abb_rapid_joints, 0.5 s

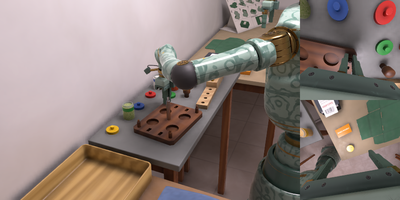R joints 149 79 -125 117 147 -123 71, 382 -400 224, 0 -1 -100, 14 -99 1, 110. L joints 82 61 -83 104 112 -101 82, 473 329 39, 1 0 -100, 14 -99 0, 13. Torso joints 309. Base. Camera -338 1256 705, 62 -63 -47, -73 -68 -5
T_ROB_R: MoveAbsJ [148.9,79.2,-125.4,117.1,146.7,-123.2,70.7], vmax, fine, tool0;
T_ROB_R: g_MoveTo 110.0;
T_ROB_L: MoveAbsJ [81.5,61.2,-83.1,103.7,111.6,-101.3,82.1], vmax, fine, tool0;
T_ROB_L: g_MoveTo 12.6;
Set_torso [308.5];
Set_base [0.0,0.0,0.0];

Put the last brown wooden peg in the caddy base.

T_ROB_L: g_MoveTo 23.6;
